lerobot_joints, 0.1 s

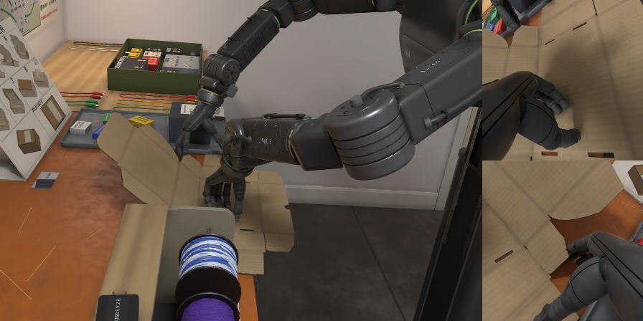R joints 78 46 -114 87 84 -31 33, 520 -188 38, -31 18 -93, 92 30 -25, 81, tips 13 -10 103, 18 90 104, 3 90 105, -11 90 103, -23 86 87. L joints 64 33 -98 93 65 -44 2, 460 54 18, -9 17 -98, -42 89 19, 30, tips 13 -18 105, 18 -59 105, 3 -61 105, -10 -62 102, -23 -63 92. Torso joints 744. Base. Camera 535 981 563, -8 -90 -42, -99 5 9
{"right_j1.pos": 78.0, "right_j2.pos": 45.8, "right_j3.pos": -114.0, "right_j4.pos": 86.5, "right_j5.pos": 84.1, "right_j6.pos": -30.8, "right_j7.pos": 32.7, "right_grip.pos": 100, "right_thumb_x.pos": 12.5, "right_thumb_y.pos": -10.1, "right_thumb_z.pos": 103.3, "right_index_x.pos": 17.9, "right_index_y.pos": 89.5, "right_index_z.pos": 104.0, "right_middle_x.pos": 3.3, "right_middle_y.pos": 89.7, "right_middle_z.pos": 105.3, "right_ring_x.pos": -10.6, "right_ring_y.pos": 89.7, "right_ring_z.pos": 102.6, "right_little_x.pos": -23.1, "right_little_y.pos": 86.1, "right_little_z.pos": 86.7, "left_j1.pos": 63.6, "left_j2.pos": 32.9, "left_j3.pos": -97.7, "left_j4.pos": 93.4, "left_j5.pos": 64.5, "left_j6.pos": -44.3, "left_j7.pos": 2.4, "left_grip.pos": 37, "left_thumb_x.pos": 12.9, "left_thumb_y.pos": -17.7, "left_thumb_z.pos": 104.7, "left_index_x.pos": 17.5, "left_index_y.pos": -59.5, "left_index_z.pos": 104.6, "left_middle_x.pos": 3.2, "left_middle_y.pos": -61.0, "left_middle_z.pos": 104.8, "left_ring_x.pos": -10.5, "left_ring_y.pos": -61.8, "left_ring_z.pos": 102.3, "left_little_x.pos": -23.0, "left_little_y.pos": -63.1, "left_little_z.pos": 91.6, "t1.pos": 744.3, "forward.pos": 0.0, "left.pos": 0.0, "turn_left.pos": 0.0}

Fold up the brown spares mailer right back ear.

{"right_j1.pos": 79.9, "right_j2.pos": 48.8, "right_j3.pos": -116.0, "right_j4.pos": 93.9, "right_j5.pos": 77.5, "right_j6.pos": -30.9, "right_j7.pos": 40.5, "right_grip.pos": 100, "right_thumb_x.pos": 12.6, "right_thumb_y.pos": -10.3, "right_thumb_z.pos": 103.5, "right_index_x.pos": 18.1, "right_index_y.pos": 89.2, "right_index_z.pos": 104.7, "right_middle_x.pos": 3.3, "right_middle_y.pos": 89.9, "right_middle_z.pos": 105.3, "right_ring_x.pos": -10.6, "right_ring_y.pos": 89.7, "right_ring_z.pos": 102.6, "right_little_x.pos": -23.3, "right_little_y.pos": 88.1, "right_little_z.pos": 85.7, "left_j1.pos": 63.2, "left_j2.pos": 32.2, "left_j3.pos": -98.2, "left_j4.pos": 92.1, "left_j5.pos": 64.5, "left_j6.pos": -44.7, "left_j7.pos": 2.4, "left_grip.pos": 53, "left_thumb_x.pos": 13.0, "left_thumb_y.pos": -17.5, "left_thumb_z.pos": 104.7, "left_index_x.pos": 17.6, "left_index_y.pos": -78.2, "left_index_z.pos": 105.8, "left_middle_x.pos": 3.2, "left_middle_y.pos": -66.3, "left_middle_z.pos": 107.4, "left_ring_x.pos": -10.5, "left_ring_y.pos": -62.0, "left_ring_z.pos": 102.3, "left_little_x.pos": -23.6, "left_little_y.pos": -63.5, "left_little_z.pos": 91.7, "t1.pos": 742.1, "forward.pos": 0.1, "left.pos": -0.1, "turn_left.pos": 0.0}
